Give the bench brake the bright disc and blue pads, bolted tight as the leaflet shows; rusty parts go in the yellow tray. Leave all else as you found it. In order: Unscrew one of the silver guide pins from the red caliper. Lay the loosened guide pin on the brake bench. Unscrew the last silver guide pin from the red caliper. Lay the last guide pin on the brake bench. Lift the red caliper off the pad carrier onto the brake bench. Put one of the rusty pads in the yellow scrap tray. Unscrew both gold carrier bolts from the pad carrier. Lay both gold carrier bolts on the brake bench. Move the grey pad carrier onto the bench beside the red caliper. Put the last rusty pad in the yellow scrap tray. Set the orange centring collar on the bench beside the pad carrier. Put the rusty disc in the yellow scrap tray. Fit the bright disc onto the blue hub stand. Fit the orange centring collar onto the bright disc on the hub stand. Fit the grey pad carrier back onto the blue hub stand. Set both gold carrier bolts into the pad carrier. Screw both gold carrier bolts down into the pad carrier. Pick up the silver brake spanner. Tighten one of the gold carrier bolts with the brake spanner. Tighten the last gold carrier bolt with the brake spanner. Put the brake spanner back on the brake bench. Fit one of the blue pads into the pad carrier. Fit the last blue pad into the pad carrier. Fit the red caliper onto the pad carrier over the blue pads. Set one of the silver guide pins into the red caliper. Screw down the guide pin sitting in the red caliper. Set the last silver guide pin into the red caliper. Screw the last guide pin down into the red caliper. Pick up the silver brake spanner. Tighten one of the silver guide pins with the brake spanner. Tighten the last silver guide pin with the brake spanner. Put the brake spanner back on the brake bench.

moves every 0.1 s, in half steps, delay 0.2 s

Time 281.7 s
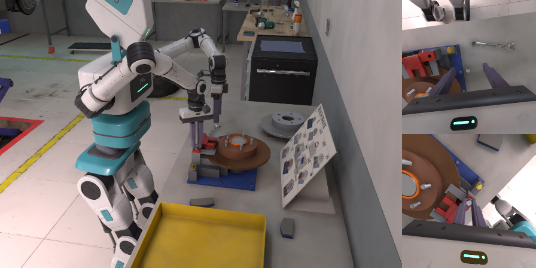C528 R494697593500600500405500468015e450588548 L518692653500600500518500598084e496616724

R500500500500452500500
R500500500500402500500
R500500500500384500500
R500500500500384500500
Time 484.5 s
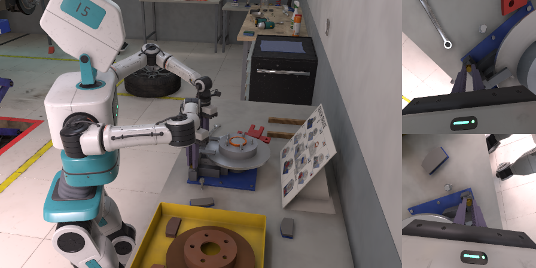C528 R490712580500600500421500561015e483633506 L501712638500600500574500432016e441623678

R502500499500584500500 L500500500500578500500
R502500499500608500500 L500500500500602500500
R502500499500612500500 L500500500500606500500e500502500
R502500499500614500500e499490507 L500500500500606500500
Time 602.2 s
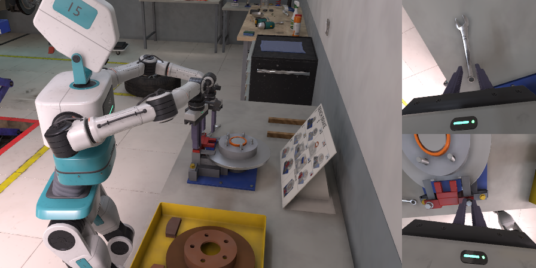C528 R494696593500600500448500414015e468620523 L508720676500600500591500458039e435638686

R502500499499612498500
R502500499499576498500
R502500499500532500500
hold
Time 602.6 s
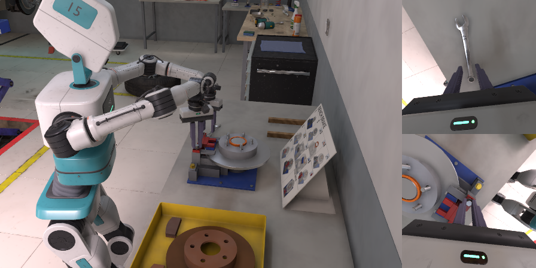C528 R494697593500600500402500480015e467618524 L508720676500600500591500458039e435638686

hold
R502500499500498500510
hold
hold
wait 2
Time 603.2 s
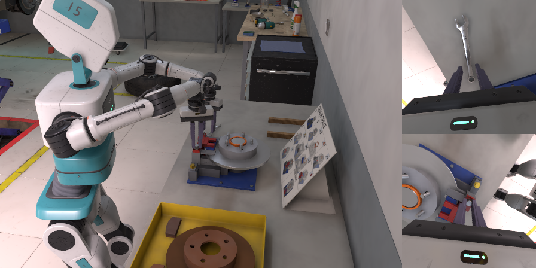C528 R494697593500600500401500486015e466617524 L508720676500600500591500458039e435638686

hold
R498500501500482500500
R498500501500438500500
R500500500500400500500
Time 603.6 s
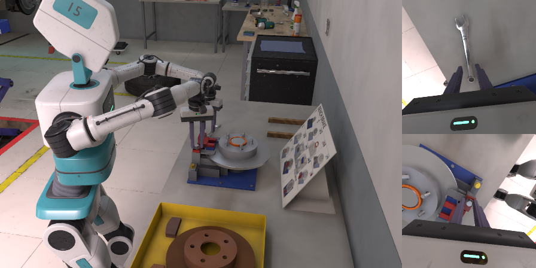C528 R494696593500600500401500486025e466617524 L508720676500600500591500458039e435638686

R500500500500386500500
R500500500499384498500
R500500500500384500500
R500500500500384500500
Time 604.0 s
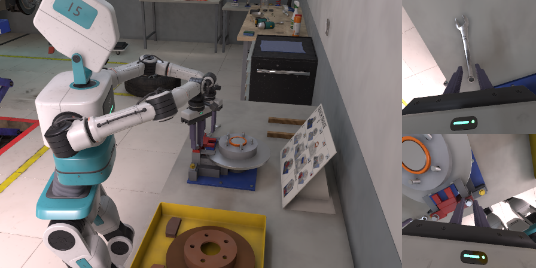C528 R494696593500600500437500423025e467620523 L508720676499600500591500458039e435638686

R500500500500384500500
R498500501500384500500
R500500500500384500500
R500500500500384500500
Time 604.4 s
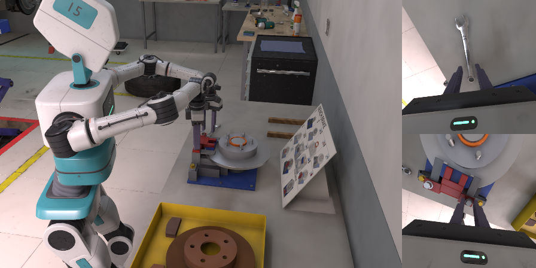C528 R494696593500600500519500402025e468623523 L508720675500600500591500458039e435638686

R502500499500386500500
R500500500500386500500
R500500500500384500500
R500500500500384500500
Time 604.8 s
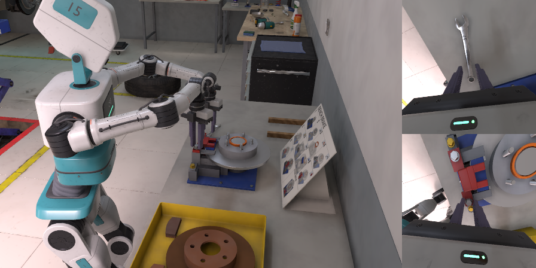C528 R494696593500600500587500451025e469625522 L508720676500600500591500458039e435638686

R500500500500384500500
R500500500500384500500
R500500500500384500500
R500500500500384500500
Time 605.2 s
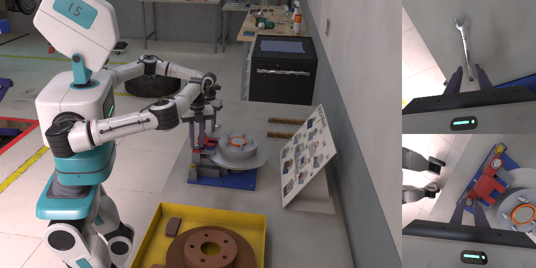C528 R494696593500600500594500535025e469627522 L508720676500600500591500458039e435638686

R500500500498384501500
R500500500498384501500
R500500500500384500500
R500500500500386500500
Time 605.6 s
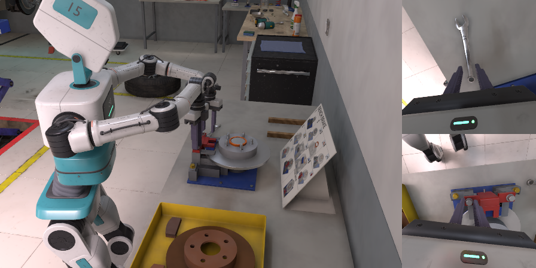C528 R494696593500600499533501594025e469629522 L508720675500600500591500458039e435638686

R500500500500386500500
R500500500500402500474
R500500500500446500500
hold
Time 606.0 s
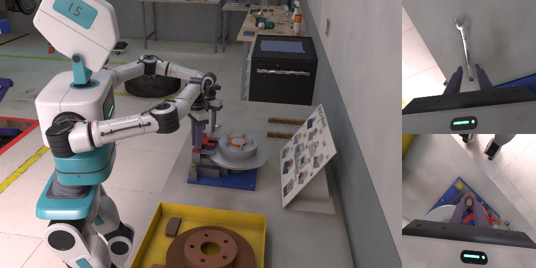C528 R494696593500600500459500591025e469630522 L508720675500600500591500458039e435638686

hold
hold
hold
R502500499500518500500
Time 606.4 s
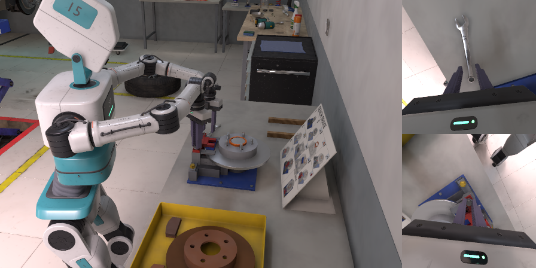C528 R494696593500600500439500579015e470630522 L508720676500600500591500458039e435638686

R502500499500562500500
R502500499500600500500
R502500499500614500500
R502500499500616500500e498486501
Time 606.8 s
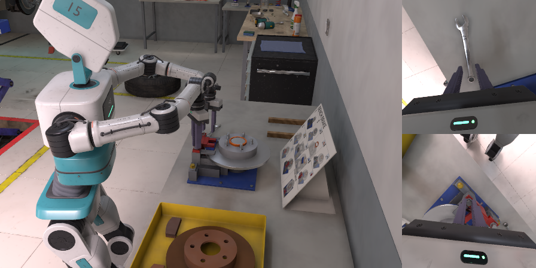C528 R494696593500600500466500594015e469630522 L508720676500600500591500458039e435638686

R502500499500616500500
R502500499500616500500
R502500499500616500500
R502500499500616500500
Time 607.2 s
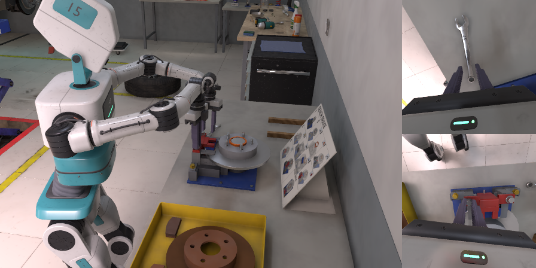C528 R494696593500600500540500592015e469628522 L508720676500600500591500458039e435638686

R502500499500616500500
R502500499500616500500
R502500499500616500500
R502500499500616500500
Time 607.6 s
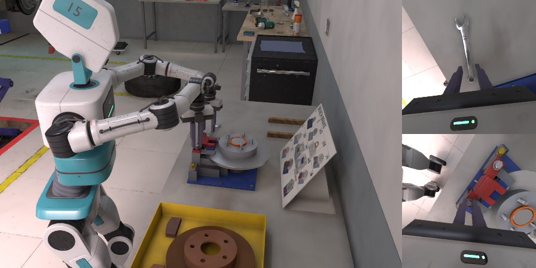C528 R494696593500600500598500518015e469627522 L508720676500600500591500458039e435638686

R502500499500616500500
R502500499500616500500
R502500499500616500500
R502500499500616500500
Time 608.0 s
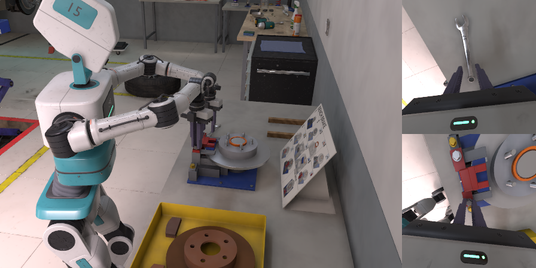C528 R494697593500600500577500436015e469625522 L508720676500600500591500458039e435638686

R502500499500616500500
R502500499500616500500
R502500499500616500500e495482503
R502500499500616500500
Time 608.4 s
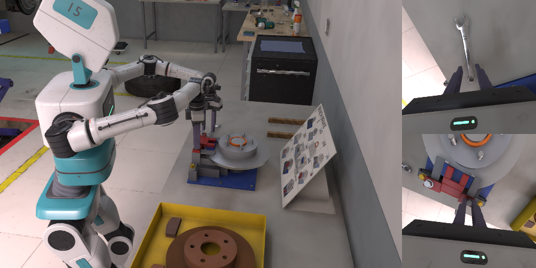C528 R494697593500600500500500400015e468623523 L508720676500600500591500458039e435638686

R502500499500616500500
R502500499500616500500
R502500499500616500500
R502500499500598500500
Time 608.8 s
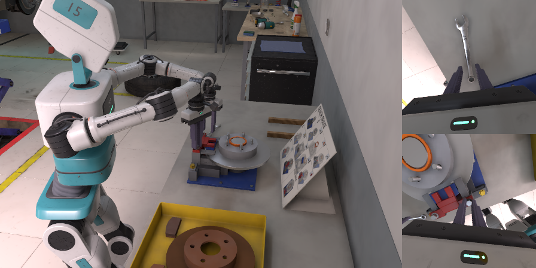C528 R494697593500600500424500436015e467620523 L508720676500600500591500458039e435638686

R502500499500552500500
R502500499500516500500
hold
hold
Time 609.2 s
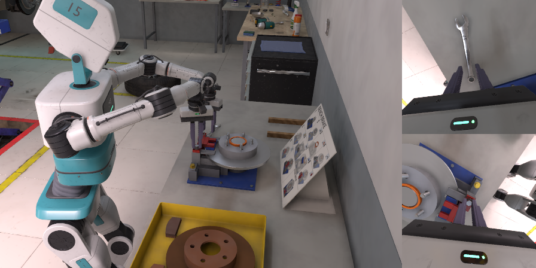C528 R494697593500600500401500486015e466617524 L508720676500600500591500458039e435638686

R502500499500498500510
hold
hold
hold
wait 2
